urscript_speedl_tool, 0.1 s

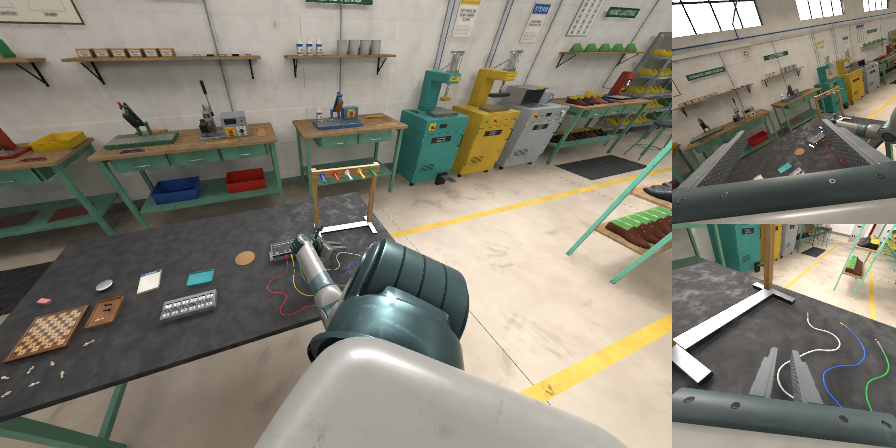R 28 763 764, 63 57 53, 65 0 -76, 23. L -522 251 17, 16 7 98, 97 17 -17, 128. Camera 804, 0 63 78, 100 0 0

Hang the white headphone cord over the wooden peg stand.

speedl(in_tool([-0.036, 0.001, 0.028, 0.00, 0.00, 0.00]), a=5) # right
rq_move(210) # right
speedl(in_tool([0.000, 0.000, 0.000, 0.00, 0.00, 0.00]), a=5) # left
rq_move(0) # left
